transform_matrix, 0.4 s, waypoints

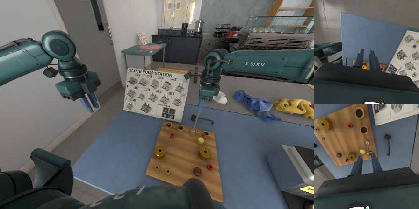R 523 -51 207, 0 0 -100, 100 -4 0, 26. L 327 352 260, 0 0 -100, 100 -4 0, 17. Base. Camera 111 26 519, 74 24 -63, 30 -95 0
right matrix: 0.036 0.999 -0.004 0.523 0.999 -0.036 -0.001 -0.051 -0.001 -0.004 -1.000 0.207; gripper: 0.026
left matrix: 0.039 0.999 0.000 0.327 0.999 -0.039 -0.002 0.352 -0.002 0.000 -1.000 0.260; gripper: 0.017
base: 0.000 0.000 0.000

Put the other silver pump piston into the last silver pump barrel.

right matrix: 0.036 0.999 0.004 0.527 0.999 -0.036 0.002 -0.056 0.002 0.004 -1.000 0.155
left matrix: 0.038 0.999 0.000 0.327 0.999 -0.038 -0.002 0.352 -0.002 0.000 -1.000 0.260
